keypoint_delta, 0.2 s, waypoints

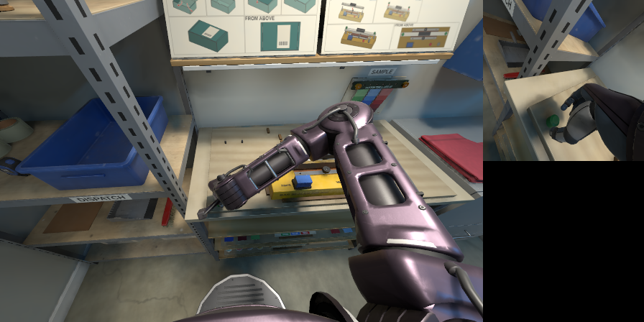R -78 491 260, 0 100 -2, -49 2 87, 22, tips 13 16 104, 13 63 105, 5 37 62, -8 34 55, -18 33 50. Base. Camera 546, 0 75 66, 100 0 0

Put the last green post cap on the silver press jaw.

R501514500500501502500500502t500500500i500500501m500500500r500500500l501500499 B500500500
